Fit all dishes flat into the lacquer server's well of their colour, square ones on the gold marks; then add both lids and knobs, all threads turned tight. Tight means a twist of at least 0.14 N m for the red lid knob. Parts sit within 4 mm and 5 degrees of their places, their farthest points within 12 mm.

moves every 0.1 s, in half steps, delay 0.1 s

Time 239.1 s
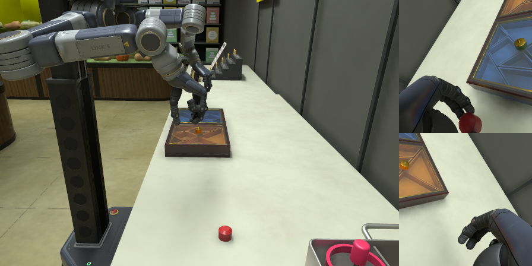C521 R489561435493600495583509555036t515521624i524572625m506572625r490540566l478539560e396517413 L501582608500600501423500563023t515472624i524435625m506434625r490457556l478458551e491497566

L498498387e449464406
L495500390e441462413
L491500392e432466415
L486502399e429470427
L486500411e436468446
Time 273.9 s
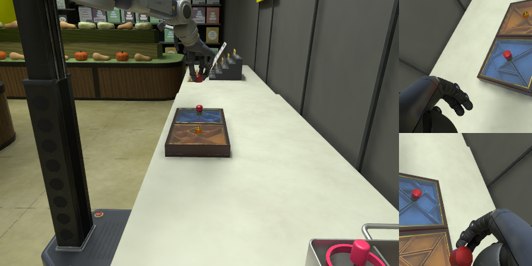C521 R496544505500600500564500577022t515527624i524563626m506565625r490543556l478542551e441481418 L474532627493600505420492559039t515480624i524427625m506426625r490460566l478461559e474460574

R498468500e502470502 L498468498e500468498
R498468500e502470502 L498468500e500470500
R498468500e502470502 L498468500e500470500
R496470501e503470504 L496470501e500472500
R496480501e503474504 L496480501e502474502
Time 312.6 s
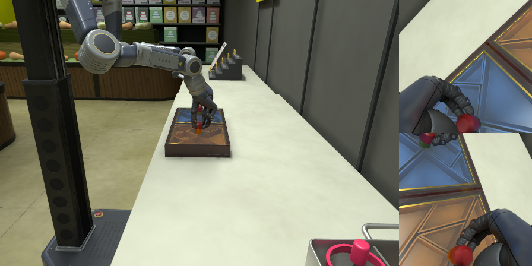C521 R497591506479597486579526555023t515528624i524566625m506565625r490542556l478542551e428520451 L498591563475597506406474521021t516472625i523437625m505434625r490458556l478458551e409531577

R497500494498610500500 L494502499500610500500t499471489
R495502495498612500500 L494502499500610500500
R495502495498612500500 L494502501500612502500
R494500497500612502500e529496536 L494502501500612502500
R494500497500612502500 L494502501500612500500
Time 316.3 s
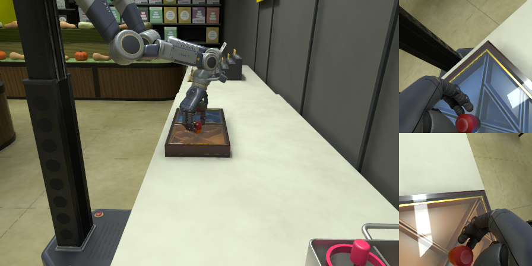C521 R496591507519597517429525434036t515521624i524572625m506572625r490542561l478540554e440519482 L498591564525597497596474493036t515479625i524429626m506427626r490459560l478460554e440521582

R500498498500458500500r500498503l501499504 L495500497504458499500r500500504l501501504
R501496496500416498500t500501500r500500502 L495500495502416500500r500500502
R501496496500398500500r500500502 L495498493500398500500
R501498496500394500500l500500501 L497496494500394500500
R502500498500394500500e470514458 L499498494500392500500
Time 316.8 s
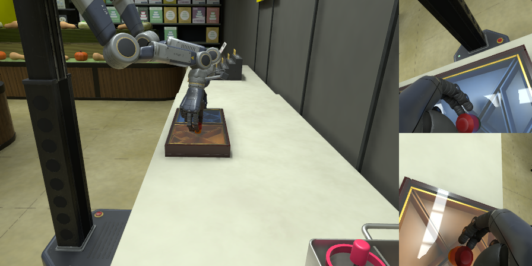C521 R496591506507597524473526407036t515521624i523572625m506572625r490540565l479539559e436522477 L497591564523597511587474543036t515479625i524428626m506428626r490460566l479461559e438522581

R502500500500394500500 L501500496500392500500
R502500500500392500500 L501500496500394500500
R502498502500392500500 L501498496500394500500
R503498504500394500500e471506464 L502498498502394500500
R503498504500394500500 L502500500502394500500
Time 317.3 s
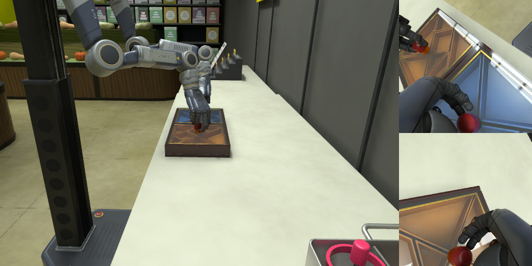C521 R496591506482597519566526429036t515522624i523572625m506572625r490540566l479539560e425526467 L497591563501597525507475596036t515479625i524428626m506428626r490460566l479461559e427527580

R500500502500392500500 L502500500500394498500
R501500504500392500500e495494464 L502498500500394498500
R501500504500396500500 L502498502500394500500
R498498502500398498500e527478460 L502500502500396500500
R499498504500398500500 L502500502500398500500
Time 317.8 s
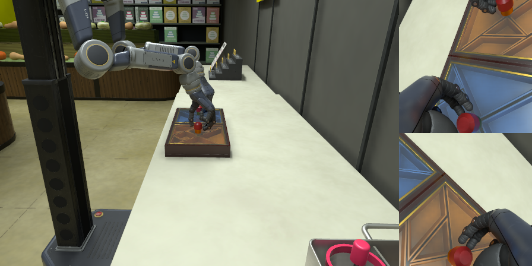C521 R497591506474596495595526519036t515522624i523572625m506572625r490540566l479539560e422525457 L497591563479597515421474556036t515479625i524428626m506428626r490460566l479461559e413531579

R498500502500400500500 L501500504500400500500
R498498502500428500500 L501498504500428500500
R498498500500470500500
L498498500500494500500
R496498501
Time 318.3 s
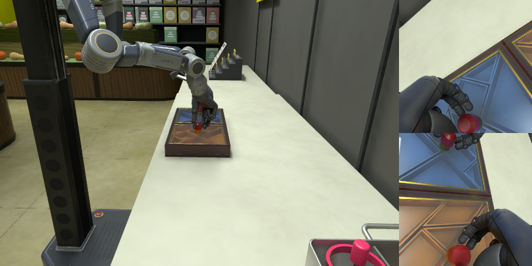C521 R497591506484597479559526576036t515522624i523572625m506572625r490540566l479539560e431519451 L498591563474597498404474491036t515479625i524428626m506428626r490460566l479461559e409531578

hold
L498500498
hold
Rt500506500i500494500m500495500 Lt500493500i500506500m500507500
Rt500512500i500488500m500489500 Lt500487500i500512500m500513500
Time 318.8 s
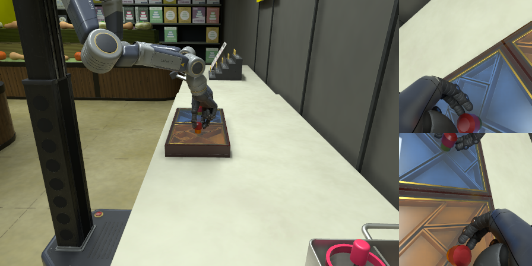C521 R497591506484597479559526576036t515522624i523572625m506572625r490540566l479539560e431519451 L498591563474597498404474491036t515479625i524428626m506428626r490460566l479461559e409531578

Ri500488500m500489500 Lt500497499i500503499m500502499
Rt501503499i500500499m500501499 Lt500490497i499503498m500505497r500500499l500499499
Rt502514495i499496497m500500497r500500498l500500498 Lt502479492i498506497m499509494r500500497l500500498
Rt503524491i498491496m500495496r500500497l501500497 Lt502473491i498511497m499514495l501500497
Rt503526490i498487496m500491496 Lt501483495i499507499m500510497r500500497l501500497
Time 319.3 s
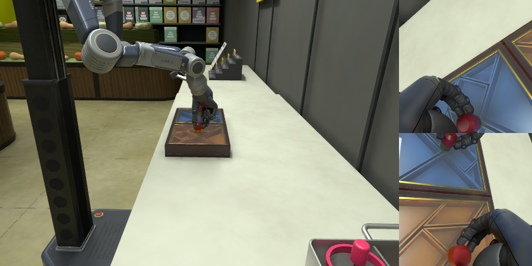C521 R497591506484597479559526576025t515527624i524568625m506566624r490540566l478539559e431519451 L498591563474597498404474491024t516472624i523434624m506432625r490460565l479461558e409531578

Rt503526491i498485496m500490497r500500497l501501497 Lr500500497
R498498502500510500500i498484496r500500497 L498500500498510500500m500510496r500500497l500500498
R500502500500544500500l500500498 L498502498498542500500r500500497l500500498
R500504498500576500500t503521493i498488497m499493498r500500497l500500498 L497504496500572500500
R500504498500586500500t503521493i498489497m499494498l500500498 L495504497500584500500t500483495m500509497r500499497l500499498
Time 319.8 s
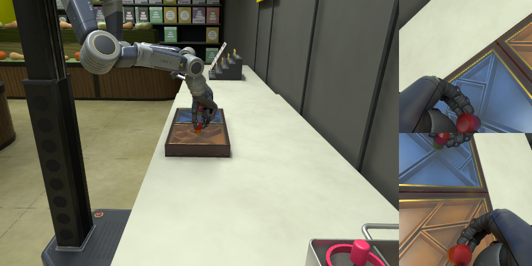C521 R497591506481597482570526567022t514528624i524566625m506564623r490540561l479540555e428520452 L498591563474597501404474505023t516472624i523435625m506433625r490460560l479461555e409531579

R500504498500576500500t504524492i498488497m499493498r500500497l500501498e479518523 L495504497500574500500t500480494i499507498m500510497l500499498
R500504498498544500500t505527490i498487496m500492497l500501498 L498504498500542500500t500478492i499509497m500511496
R500502500498514500500r500501498l500501498 Lt500475491i499510497m500512495r499499498l500499499
Lt500474491m500512495l500499499
R498504500l500501499 Li499509497r499499499
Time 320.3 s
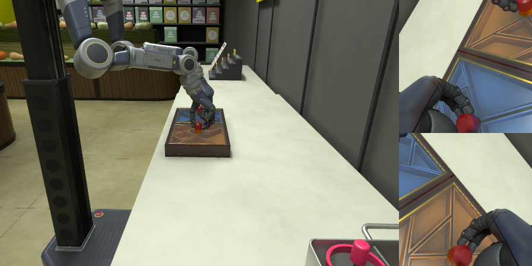C521 R497591506475597494594525523022t514528624i523566625m506563623r491540558l479541552e423524456 L498591563479597514418475551023t516472624i523436625m506433625r490459557l479460552e412531579

R498504500500508500500r499501499 L498502500500506500500m500512496r500498499l500499499
R498504498500528500500 L498502498500526500500
R498504498500546502500 L496504499500546502500
R498504498500554502500i499486496r500502499 L496504499500554502500
R498504498498548500500 L496502499500548500500
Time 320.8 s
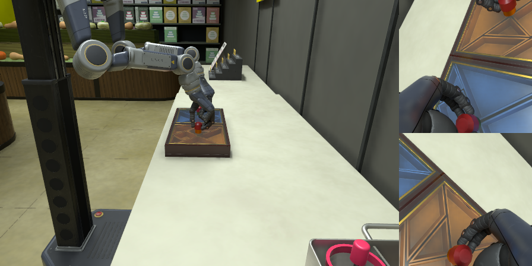C521 R497591506475597499597525504022t514528624i523566625m506563623r490542556l478542551e421526459 L497591563482597517429475566022t515472624i523436624m506433625r490457556l478458551e414531579

R498502500498526500500 L498502498500526500500
hold
hold
R498504498500524502500 L498502498500524502500
R498504498500548502500 L496504499500546500500
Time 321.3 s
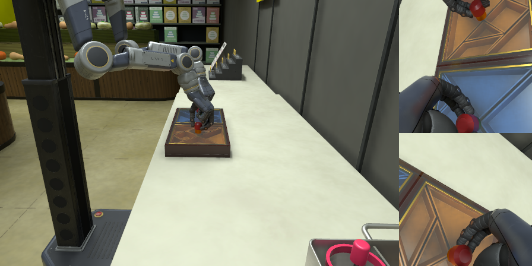C521 R497591506475597504595525483022t514528624i524566625m506563623r490543556l478542551e421526461 L497591563486597521445475580022t515472624i523436624m506433625r490457556l478458551e417530580

R498504498500554500500e516496514 L496504499500554500500
R498502498500550500500 L496502501500552502500
R498502498500532500500t508527490i497487496m500491497 L496502499500532502500
hold
hold
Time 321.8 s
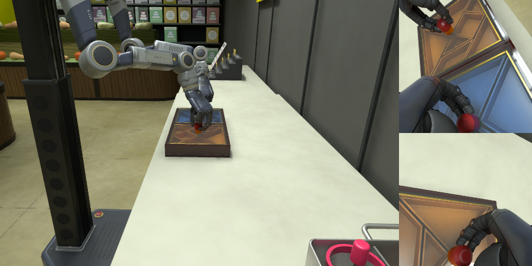C521 R497591506479597514581525446022t511528624i525565625m506564624r490543556l478542551e423526464 L497591563495597525482475595022t518472624i523436624m506434625r490457556l478458551e423528580

R498504498500516502500 L494504499502518500500t497474490m500510496
R496504499500532502500t510527490 L494504499502534500500
R496502499500538502500 L494504499500538502500
R496504499500536502500 L494502499500536502500
R498504498500522502500 L496502499500524502500t495474491
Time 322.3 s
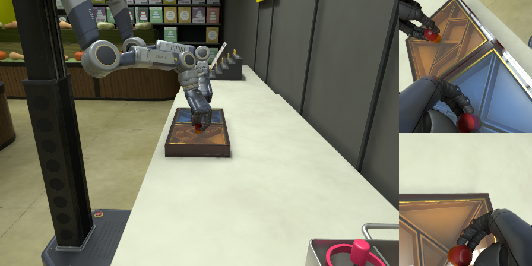C521 R497591506482597518569525432022t512528624i524566625m507564624r490543556l478542551e425526466 L497591563501597525501475597022t519472624i523436624m506434625r490457556l478458551e426527581

hold
Rt512527490
L496504499t493475490
R498502498500504502500 L496504499502504502500
R496504499500518502500 L496504499502514500500
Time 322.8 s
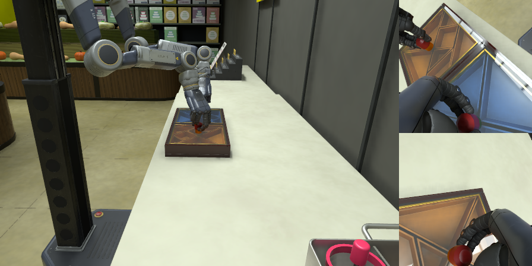C521 R497591506484597520562526426022t512528624i524566625m507564624r490543556l478542551e426526467 L497591563503597525511475596022t519471624i523435624m506434625r490457556l478458551e427527581

R496504499500532500500t513528490m499490496 L494504499502526500500
R496504499500538500500 L494502501500532502500t491475490
R496502499500538502500 L494502501500532502500
R496502499500524502500t517527490i496486495 L496504499502520502500
R496502499498510502500t520527490 L494502499502508502500t488476490
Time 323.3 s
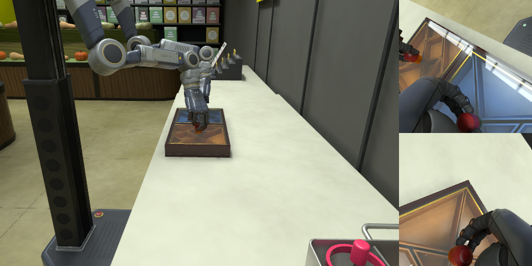C521 R497591506490597524540525412020t507530623i525565625m506564623r490543556l478542551e428525470 L497591563509597523532475591021t521471623i523434624m505435624r490457556l478458551e430526581

L494502499
Lt486476490
R498502498500502502500t514521493i497489496m500492497 Lt494482494i500508498m501507497
R498502498500492502500t506507499i499496499m500497499 L496502499502492502500t496494498i500503499m500502499
R498502498500482502500t500499500i500501500m500501500 L496500499502482502500t500501500i500499500m500499500
R498500500500484502500t500498500i500503500m500502500 L496500499502484502500t499502500i500498500m500498500
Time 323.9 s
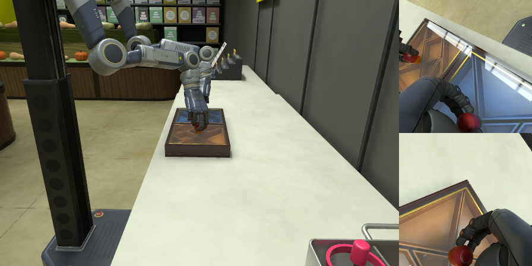C521 R496591506490597523542525413021t507529623i526565625m506564624r490543556l478542551e428525470 L498591563509597524530475592021t522471623i523434624m505435624r490457556l478458551e430526581

R498500500500490502500t500497500i500504500m500503500 L496502499500488502500t499503500i500496500m500497500
R498500500500492500500t500496500i500504500m500504500 L498500500500490500500t499503500i500495500m500496500
R498498500500492500500t504489500i499510500m500512501r500498504l500498504e503498492 L498498500500492500500t497509501i500492501m500491501r500502504l500502504
R498490500500494500500t506491501i498507501r500499503l500499503 L498488500t495508501m501493501r500501504l500501503
R498478498t506494501i498505500m500506501r500498507l501498506 L498478500500498500500r500502507l501502506
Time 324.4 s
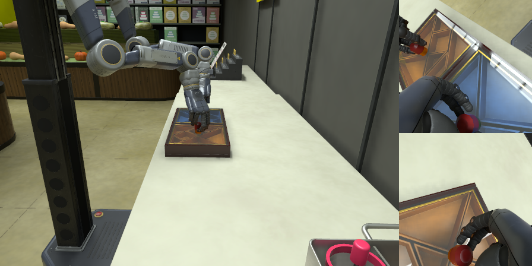C521 R496591506486597522552526418033t508523623i526571625m506570624r490543556l478541552e427525468 L497591563505597525519475595033t521477624i523428625m505429625r490458556l478459551e428527581

R498466498500498500500t504499501r500499504l500500503 L498466500502496500500t497502500m501498500
R498454498500494500500r500500504l500500503 L498452500502494500500t498501500r500500504l500500503
R499440496500486500500r500500502l500500502 L498440502500490500500i500499500r500500502l500500502
R499432492500480500500t501500500r500500502 L499432508500484500500t499500500r500500502l500500502
R498432486500478500500 L498432514500480500500e501498494
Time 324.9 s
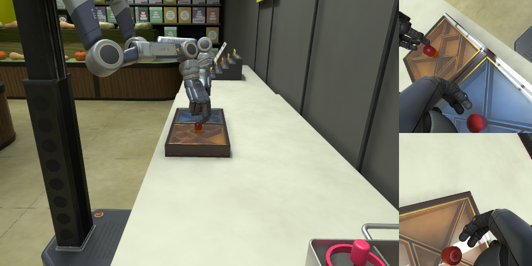C521 R496580506485597521557526422044t514517624i524576625m506576625r490541563l478540557e427525467 L497580563504597526513474596044t516483624i523424625m506424625r490459564l478460557e427527581

R497434478500474500500r500500502l501500501 L499434522500478500500r500500502
R498440470500472500500r500499501e498496474 L500440530500478500500
R499450462500474500500r500499501 L499448538500478500500
R500460454500474500500l500499501 L500460546500478500500
R499470450500474502500 L499472553500478502500
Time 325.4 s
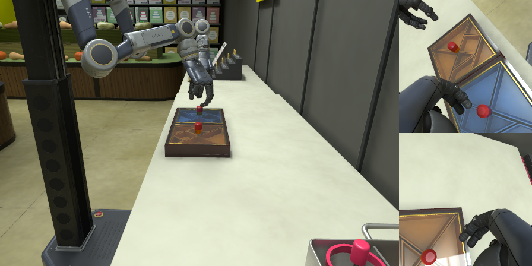C521 R496563498481597516574525438044t515517624i524576625m506576625r490540566l479540559e424525460 L497563571499597525493475596044t515483624i523424625m506424625r490459566l478460559e427527581

R499480450500478500500 L499482553500480502500
R498488454500482500500 L500488546500484500500
R498494472500488500500 L498494529
R499498490 L497498510
hold
